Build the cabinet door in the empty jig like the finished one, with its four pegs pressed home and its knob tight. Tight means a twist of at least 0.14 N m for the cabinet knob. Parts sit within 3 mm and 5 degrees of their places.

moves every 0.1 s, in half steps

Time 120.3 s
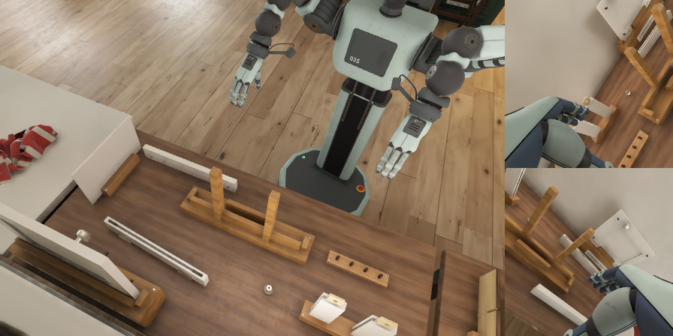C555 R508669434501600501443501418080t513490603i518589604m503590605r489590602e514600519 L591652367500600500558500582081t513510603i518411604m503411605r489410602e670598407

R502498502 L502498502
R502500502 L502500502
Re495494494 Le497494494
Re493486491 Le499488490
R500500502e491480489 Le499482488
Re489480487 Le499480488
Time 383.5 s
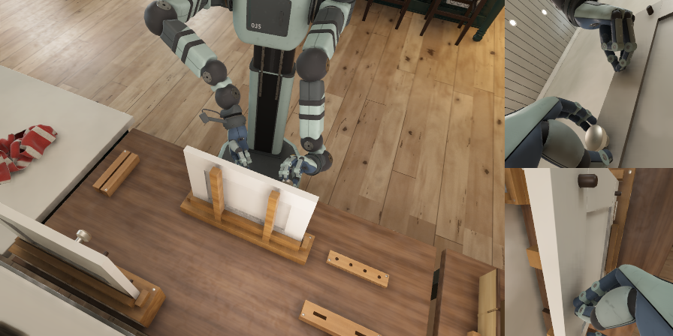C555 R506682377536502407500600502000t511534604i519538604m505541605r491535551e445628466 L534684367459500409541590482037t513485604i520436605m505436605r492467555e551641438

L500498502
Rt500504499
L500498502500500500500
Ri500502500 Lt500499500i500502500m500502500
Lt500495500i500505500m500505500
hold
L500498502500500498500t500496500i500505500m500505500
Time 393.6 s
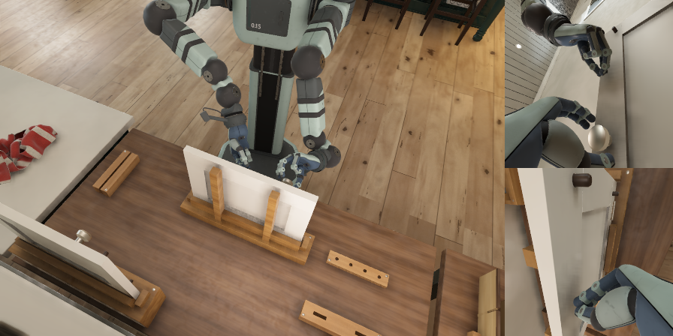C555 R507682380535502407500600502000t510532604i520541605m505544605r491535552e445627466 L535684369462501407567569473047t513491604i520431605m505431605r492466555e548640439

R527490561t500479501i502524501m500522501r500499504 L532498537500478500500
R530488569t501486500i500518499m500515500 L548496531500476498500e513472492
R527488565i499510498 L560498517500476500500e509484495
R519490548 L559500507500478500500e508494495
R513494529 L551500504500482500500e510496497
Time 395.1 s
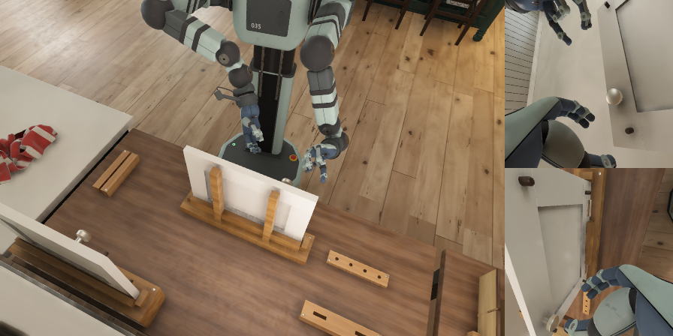C555 R514680396536502407500600502040t512513605i520566605m505565606r491534555e444624467 L554684374489501401572569493050t513492604i520430605m505429605r492466555e552632438

hold
hold
hold
hold
hold
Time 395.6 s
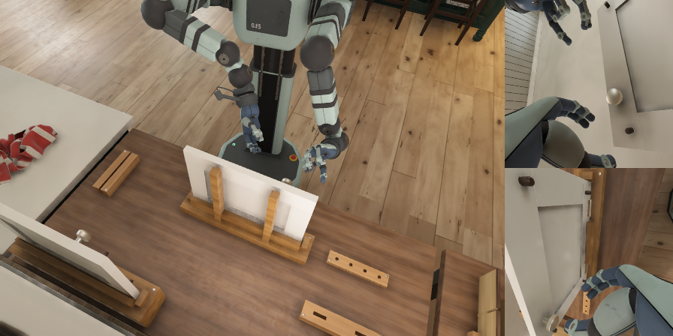C555 R514680397536502407500600502040t512513605i520566605m505565606r491534555e444624467 L554684374489501401572569493050t513492604i520430605m505429605r492466555e552632438

done
